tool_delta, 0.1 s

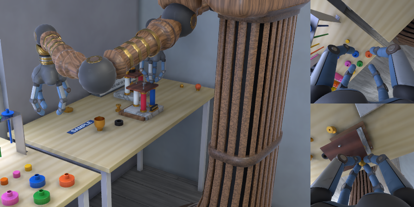R -3 688 2074, 0 100 0, 98 0 -19, 18, tips 0 -18 178, 19 0 178, 0 19 178, -19 1 178. L -391 606 1456, 0 100 0, 63 0 77, 69, tips 0 45 179, 44 0 179, 0 -44 179, -44 0 179. Base. Camera 874, 1 37 93, 100 -2 0

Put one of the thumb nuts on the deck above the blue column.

R501500506500500500486t500511494i485500492m500486492r516501491 L500500500500500500501t500501500i501500500m500499500r500500500 B500500500
